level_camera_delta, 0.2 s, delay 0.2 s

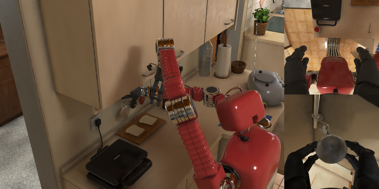R -179 930 1682, -99 -12 0, -10 86 51, 64, tips 18 -40 146, 18 39 146, -18 38 146, -18 -39 146. L 83 745 1283, 0 100 0, 59 0 80, 126, tips 18 74 147, 18 -74 147, -18 -74 147, -18 74 147. Camera 1325, -1 50 87, 100 2 0

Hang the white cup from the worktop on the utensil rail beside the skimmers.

R501510511528501491485t500523495i500464490m500465490r500535490 L500500500500500500500
